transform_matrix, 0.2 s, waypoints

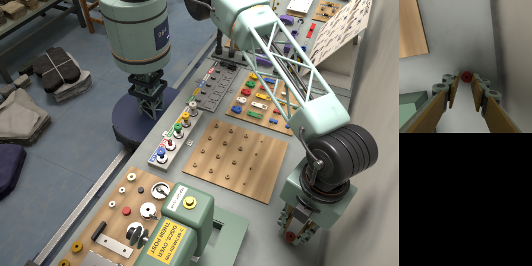R 901 -678 831, -1 0 -100, 96 -29 -1, 29. Base. Camera 817 -1062 1590, -27 59 -76, 91 42 0
matrix: 0.293 0.956 -0.014 0.901 0.956 -0.293 0.003 -0.678 -0.001 -0.015 -1.000 0.831; gripper: 0.029
base: 0.000 0.000 0.000

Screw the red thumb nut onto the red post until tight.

matrix: 0.293 0.956 -0.001 0.904 0.956 -0.293 -0.004 -0.679 -0.004 0.000 -1.000 0.829
